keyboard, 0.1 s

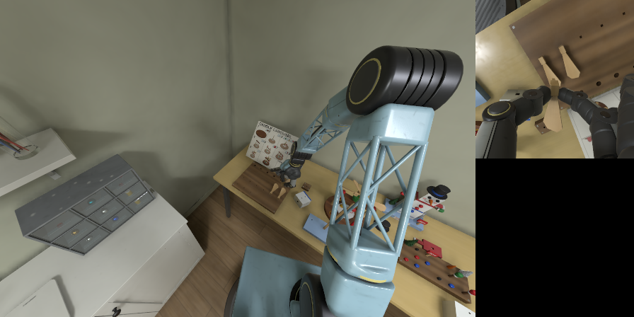R 284 799 546, -5 100 5, -37 -6 93, 7, tips 0 -17 175, 30 106 172, 0 14 178, -30 100 175. Base. Camera 1759, 0 73 68, 100 0 0

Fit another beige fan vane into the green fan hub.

> d20 r8 s8 e8 x7
